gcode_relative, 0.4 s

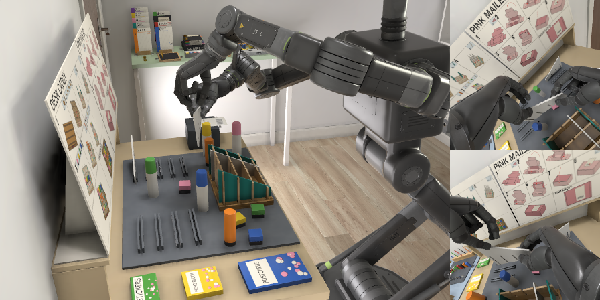R 547 -38 232, 30 82 -49, 94 -34 1, 0, tips 15 40 124, 24 54 125, 6 54 125, -10 43 56, -22 42 50. L 568 26 291, 0 -3 -100, -97 23 -1, 14, tips 15 -32 125, 23 -62 125, 6 -61 126, -10 -40 66, -21 -39 59. Base. Camera 693 1106 676, -17 -88 -44, -98 19 -2

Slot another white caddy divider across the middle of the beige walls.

T2 G91 G1 X-3.1 Y-3.1 Z-12.4 A0.0 B-0.2 C0.3 S13.7
